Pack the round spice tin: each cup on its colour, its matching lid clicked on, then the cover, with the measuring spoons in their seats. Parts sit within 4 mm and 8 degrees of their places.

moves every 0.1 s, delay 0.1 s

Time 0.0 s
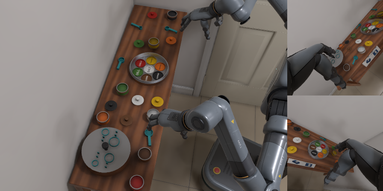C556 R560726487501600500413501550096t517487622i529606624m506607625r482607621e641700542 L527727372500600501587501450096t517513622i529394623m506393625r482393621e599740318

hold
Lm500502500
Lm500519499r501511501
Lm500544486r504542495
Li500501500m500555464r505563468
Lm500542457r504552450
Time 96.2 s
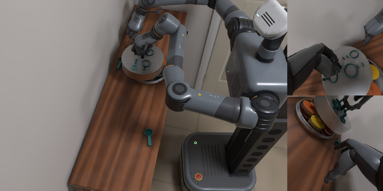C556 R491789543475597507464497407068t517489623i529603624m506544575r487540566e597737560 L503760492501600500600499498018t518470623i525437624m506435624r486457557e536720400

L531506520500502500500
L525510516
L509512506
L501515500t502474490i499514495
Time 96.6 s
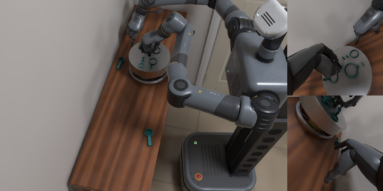C556 R491788543475597507464497407068t517489623i529603624m506544575r487540566e597737560 L512764498501600499600499496018t518470623i525437624m506435624r486457557e537722405

L499516498
L500513499
L501509500
L502505500
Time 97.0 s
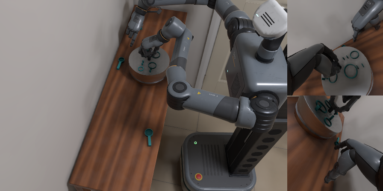C556 R491789543475597507464497407068t517489623i529603624m506544575r487540566e597737560 L512771498501600499600499496018t517470623i525437624m506435624r486457557e538725405

L501503500
L500502499e500499500
L500502499e500499499
Le500499499
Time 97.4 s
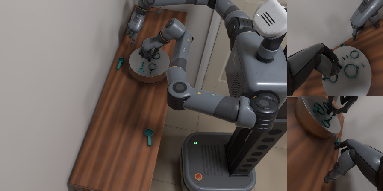C556 R491788543475597507464497407068t517489623i529603624m506544575r487540566e597737560 L512773498501600499600499497018t517470623i525437624m506435624r486457557e538726405

hold
hold
hold
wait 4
L501498499500499500500
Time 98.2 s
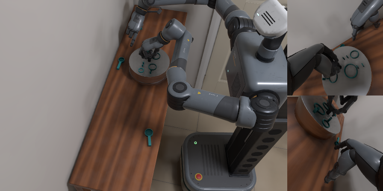C556 R491789543475597507464497407068t517489623i529603624m506544575r487540566e597736560 L512773498501600499600499496018t517470623i525437624m506435624r486457557e538726405

L501498499500498500500
hold
hold
L500499499500499501500
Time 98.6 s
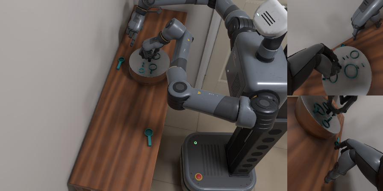C556 R491789543475597507464497407068t517489623i529603624m506544575r487540566e597736560 L512773498501600499600499498018t517470623i525437624m506435624r486457557e538726405

L499499499
L499499499500499500500
hold
hold
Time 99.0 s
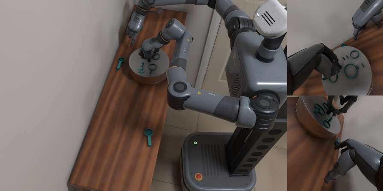C556 R491789543475597507464497407068t517489623i529603624m506544575r487540566e597736560 L511773497501600499600499500018t517470623i525437624m506435624r486457557e538726406

R497484494 Lt501487496i499507498m500507497
R493470486 L500498500500500501500t501500500i500501500m500501500
R487468473499501500500 Lt500501500i500499500m500499500
R482474460 Lt500501500i500498500m500498500
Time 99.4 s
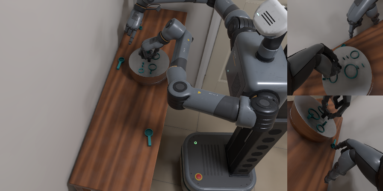C556 R489780539475597507464497407068t517489623i529603624m506544575r487540566e595735560 L511773498500600499600500500020t517472623i525436624m506434624r486457557e538726406

R478480454500500500500 Lt500501500i500498500m500498500
R476486451 L500497499t500502500i500497500m500498500
R476490450 L500485499t500509500i501492500m500492500r500501504
R477495453 L499472496t500512500i501488500m500489500r500502506e497484498
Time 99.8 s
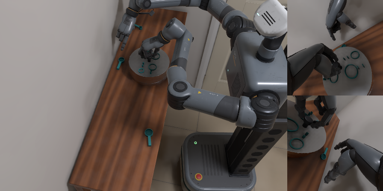C556 R479773519476597507464497407068t517489623i529603624m506544575r487540566e585736557 L511772497500600499600500500025t517474623i525433624m506431624r486457557e538726406

R484515466e481510489 L498468482m500492500r500502507e492473483
R491535481 L497471467m500496500r500501505e490475466
R496540492 L495478456r500500504
R500536498 L494485452
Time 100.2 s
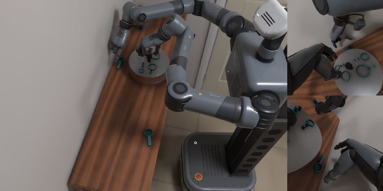C556 R473782506476597507464497407068t517489623i529603624m506544575r487540566e575741552 L510759488499600500600501499046t517485623i526422624m506422624r487460564e535717398

R500520500 L493488450
L494489450
L495488450e503496453
R501499500 L494489449e507494453
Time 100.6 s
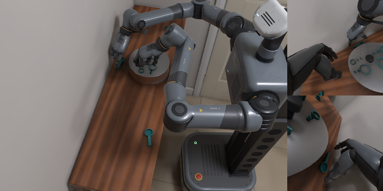C556 R472789506475597506464497407068t517489623i529603624m506544575r487540566e576745551 L507753466499600500600501499047t517485623i526422624m506422624r487459566e533716377

L494489450
L494489450
L494488450
L494488450499500499500
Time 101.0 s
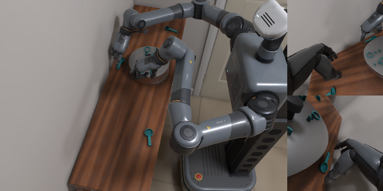C556 R473789506475597506464497407068t517489623i529603624m506544575r487540566e576745551 L505748444499600500600501499047t517485623i526422624m506422624r487459566e537715356

L494488451
L494489451e527494459
L494489451e530494461
L493488450e531500465
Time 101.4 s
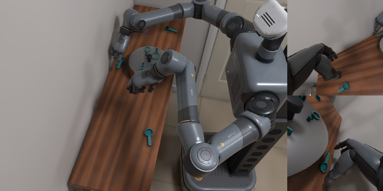C556 R473789506475597506464497407068t517489623i529603624m506544575r487540566e576745551 L502743422499600499600501499047t517485623i526422624m506422624r487459566e548714337

L494489451500499499500e533498468
L494489452
L495490460
L496493470
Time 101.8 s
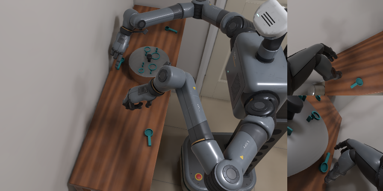C556 R473789506475597506464497407068t517489623i529603624m506544575r487540566e576745551 L499738401500600500600500500047t517485623i526422624m506422624r487459566e563712322

L498496483
hold
hold
hold
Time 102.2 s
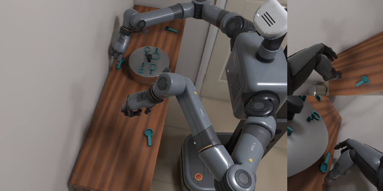C556 R473789506475597506464497407068t517489623i529603624m506544575r487540566e576745551 L499737395500600500600500500047t517485623i526422624m506422624r487459566e569710318

hold
hold
R501508499t500504501i499492501
R501517498
R501520499t500505501
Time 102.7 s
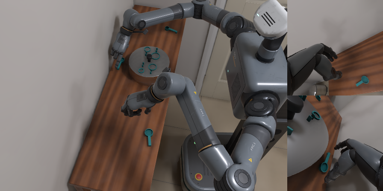C556 R473790506475597507464497407066t517490623i529601625m506544575r487540566e576745551 L499737395500600499600500500047t517485623i526422624m506422624r487459566e569710318

R500517500t500506500i500496500
R500511500i500496500
R501505500t500504500
Rt500504500i500497500
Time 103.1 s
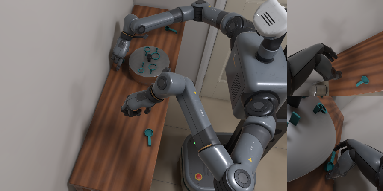C556 R473797506475597506464497407054t517498624i528593625m506544575r487540566e576748550 L499737395500600499600500500047t517485623i526422624m506422624r487459566e569710318

Ri500498500
Rt500507501i499494501m500500498r500500498
Rt500511501i499490501m500500497r500500497
hold
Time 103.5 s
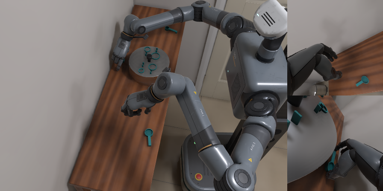C556 R473797506475597506464497407052t517500624i528592625m506544574r487540565e577748550 L499737395500600499600500500047t517485623i526422624m506422624r487459566e569710318

Rt501510501i499489500m500500497r500500497
Rt502510501m500500497r500500497
R500498500i499490500m500500497
R500485500m500500497r500500497
R500469500
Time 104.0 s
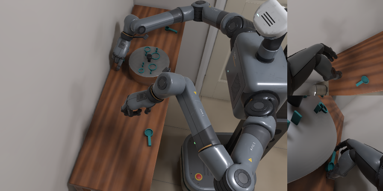C556 R473797506475597506464497407051t516500624i528591625m506544570r487540561e577748550 L499737395500600499600500500047t517485623i526422624m506422624r487459566e569710318

R501457500m500500497r500501497
R501452499500501500500
R500460499500508500500m500500497r500501498
R501469498500516500500
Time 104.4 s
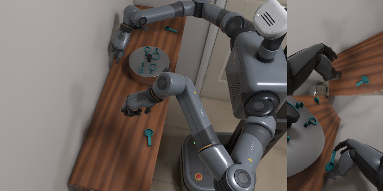C556 R473781506475597507463497407051t516500624i528591625m506544566r487541558e576742552 L499737395500600499600500500047t517485623i526422624m506422624r487459566e569710318

R509476495500522500500
R517480491500525500500m500501499r500501499 L500499500
R524486488500526500500
R526491485499526500500
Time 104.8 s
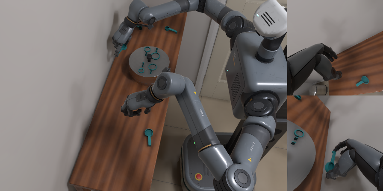C556 R477769504478597514437498422051t516500624i528591625m506544564r487542557e580737555 L499737395500600499600500500047t517485623i526422624m506422624r487459566e569710318

R527495485499527500500
R527496485500527500500
R527496485500526500500
R528497486499526500500
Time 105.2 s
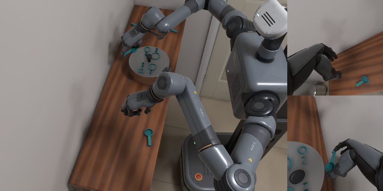C556 R489766498485597522412497453052t516500624i528591625m506545564r486542556e585735557 L499737395500600499600500500047t517485623i526422624m506422624r487459566e569710318

R528497486499526500500
R527497485500527500500
R526500486500527499500
R525503487499526499500
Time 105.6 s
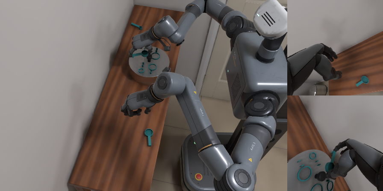C556 R502765492494597525401496490052t516500624i528591625m506545564r486542556e580739555 L499736395500600499600500500047t517485623i526422624m506422624r487459566e569710318

R519511490500524499500
R512519493500522499500e481513484
R505524497500514499500
R501523499500506499500
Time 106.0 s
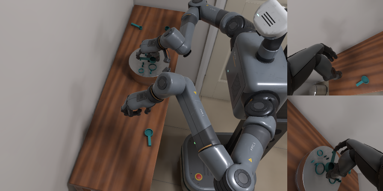C556 R510769487503597525404497527052t516500624i528591625m506545564r486542556e572745548 L499737395500600499600500500047t517485623i526422624m506422624r487459566e569710318

R500515500500502499500
hold
hold
R500500500
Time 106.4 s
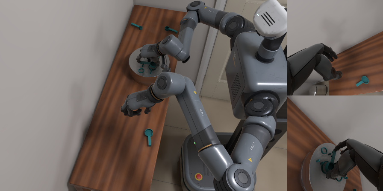C556 R511775487506597525405497532052t516500624i528591625m506545564r486542556e572747547 L499737395500600499600500500047t517485623i526422624m506422624r487459566e569710318

hold
R499502501500501500500
R498504501
R499503500500501500500
R500502500
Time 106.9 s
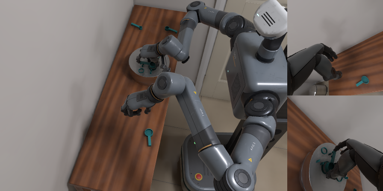C556 R510776487506597525406497533052t516500624i528591625m506545564r486542556e572748547 L499737395500600499600500500047t517485623i526422624m506422624r487459566e569710318

R500503500
R500505500
R500506500
R500505500t503511501
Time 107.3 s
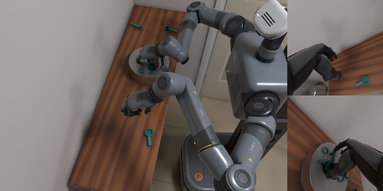C556 R510778487506597525406497534052t516500624i528591625m506545564r486542556e572748547 L499737395500600499600500500047t517485623i526422624m506422624r487459566e569710318

R500503500
hold
hold
R500499500t501508501i499493501
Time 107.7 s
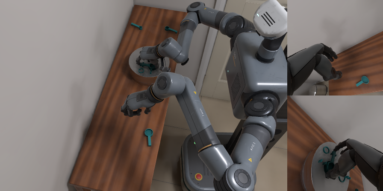C556 R510779487506597525406497534052t518500624i528591625m506545564r486542556e572749547 L499737395500600499600500500047t517485623i526422624m506422624r487459566e569710318

Rt500503500i500498500
R500499500t500499500i500501500
Rt500498500i500501500
Rt500498500i500501500
R500497500t500498500i500502500
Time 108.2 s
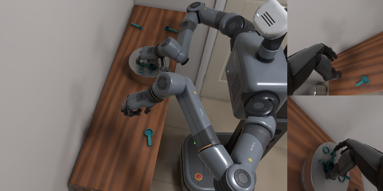C556 R510779487506597525406497534055t517498624i528593625m506545564r486542556e572749547 L499737395500600499600500500047t517485623i526422624m506422624r487459566e569710318

R500483500t500495500i501506500m500500502r500499502
R500469503t500493499i501509499m500499505r500499505
R498467514498502501500m500500506r500500506
R496474529497504501500t500497499m500500506r500499506
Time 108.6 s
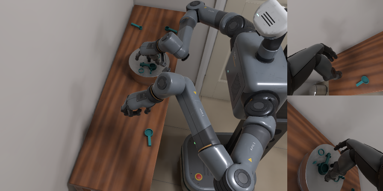C556 R510770488506597524406497534064t517492623i528600625m506544567r487541559e571747547 L499737395500600499600500500047t517485623i526422624m506422624r487459566e569710318

R495489543497505501500i500502500m500500506r500499505e530483522
R493502551497505501500r500499504e539483524
R492509553496505502500e541485520
R491510552496505502500m500500501e540485517
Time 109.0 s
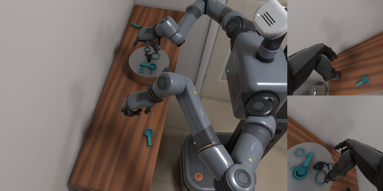C556 R507767507506598519409498541068t517490623i529604624m506544574r487540566e582740555 L499737395500600499600500500047t517485623i526422624m506422624r487459566e569710318

R491510552497505502500m500500501e536483513
R492511552497505501500
R492511553497505501500
R492511553497505502500
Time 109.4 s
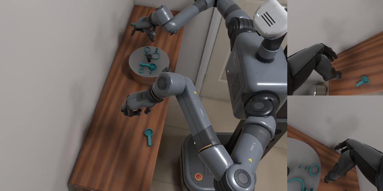C556 R503772530506599512412499548068t517490622i529603624m506544575r487541566e598734561 L499737395500600499600500500047t517485623i526422624m506422624r487459566e569710318

R492511553497505502500
R492511552497505502500
R492511552497505502500e509503500
R492511552497505503500e505502500
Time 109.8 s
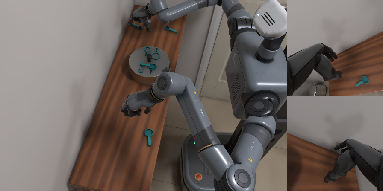C556 R499777553504600506416500555068t517490622i529603624m506544575r487541566e606733562 L499737395500600499600500500047t517485623i526422624m506422624r487459566e569710318

R492514552497505503500
R493519548497505502500
R494522535498505502500
R496524521498504502500
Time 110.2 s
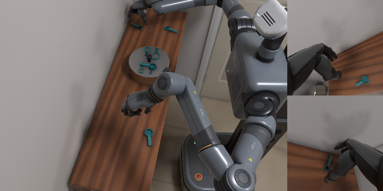C556 R496784575501600501421500561068t517490622i529603624m506544575r487541566e607736562 L499737395500600499600500500047t517485623i526422624m506422624r487459566e569710318

R498515509
hold
R501500499
hold
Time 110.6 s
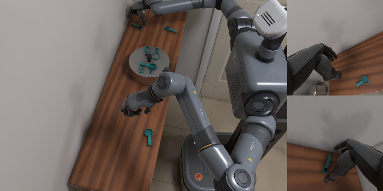C556 R495789578499600500422500563068t517490622i529603624m506544575r487541566e606739561 L499737395500600499600500500047t517485623i526422624m506422624r487459566e569710318

R500501500t500507501i500497501
R499509499t500509501i500495501
R499518499501499499500t500508501
R500520499t500506500i500496500
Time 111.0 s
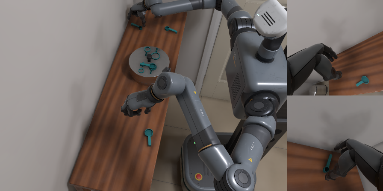C556 R495792578500600500422500563058t517497624i528599626m506544575r487541566e606740561 L499737395500600499600500500047t517485623i526422624m506422624r487459566e569710318

R500517499500500500500t500505500i500497499
R500511500t500505500i500497500
R500505500t500506500i500496500
Rt500506500i500495500
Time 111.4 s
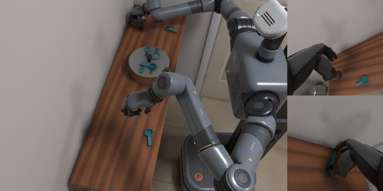C556 R495798578500600500422500562050t517503624i528595625m506544575r487541566e606744560 L499737395500600499600500500047t517485623i526422624m506422624r487459566e569710318

hold
R501500500t500501500i500499500
Rt500505500i500496501m500500499r500500499
Rt500510500i499491501m500500497r500500497
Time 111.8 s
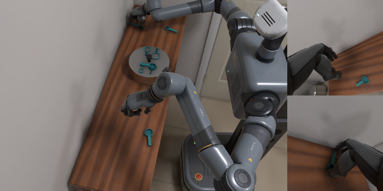C556 R495799578500600500422500562047t517506624i528593625m506544575r487541566e606744560 L499737395500600499600500500047t517485623i526422624m506422624r487459566e569710318

Rt500511500i499490501
Rt501511500i499490500m500500497r500500497
Rm500500497r500500497
Rm500500497
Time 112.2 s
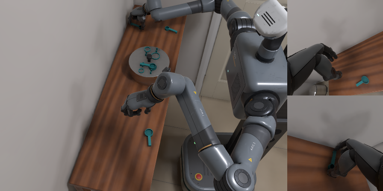C556 R495798578500600500422500562044t516507624i528592625m506544571r487541563e606744560 L499737395500600499600500500047t517485623i526422624m506422624r487459566e569710318

R500498500500499500500i499490501m500500497r500500497
R500489500500494500500
R500478499500488500500t502510500m500500497r500501497
R500471496500480500500
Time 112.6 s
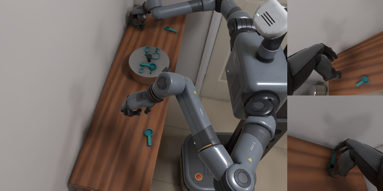C556 R495795578500600500418500557044t516507624i528592625m506544568r487541559e606743560 L499737395500600499600500500047t517485623i526422624m506422624r487459566e569710318

R501468492500475500500e506471506
R502469487500473499500m500500497r500501498
R502472482500472499500
R502478477500472500500
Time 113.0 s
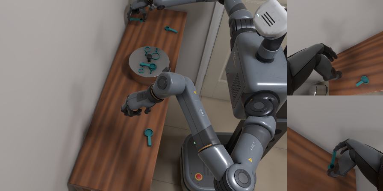C556 R496782574501600501403500524044t516507624i528592625m506544565r487542557e609732563 L499737395500600499600500500047t517485623i526422624m506422624r487459566e569711318

R503483473500472500500
R505489470500472499500
R505493468499472499500
R504495467499472500500
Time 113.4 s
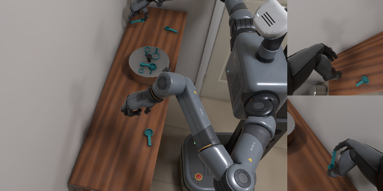C556 R497776562500600501402500481044t517507624i528592625m506544564r486542556e610729563 L499737395500600499600500500047t517485623i526422624m506422624r487459566e569711318

R504496468500472500500
R505496468500472499500
R505496467500472499500
R504495468500472500500
